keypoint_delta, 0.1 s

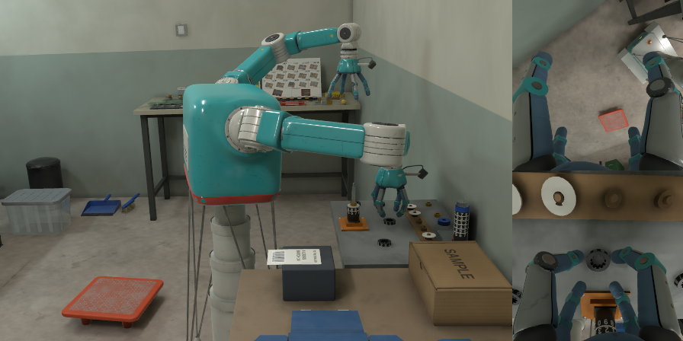R 357 545 1446, -1 100 -1, -73 -1 -68, 48, tips 0 -31 123, 30 0 123, 0 31 123, -31 0 123. L 323 288 1962, 0 100 0, 19 0 -98, 126, tips 0 73 123, 73 0 123, 0 -73 123, -73 0 123. Base. Camera 583, -1 28 96, 100 4 0

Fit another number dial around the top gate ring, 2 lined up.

R499500500499500496505500502t500501500i500500500m500499500r500500500 L500500500 B500500500
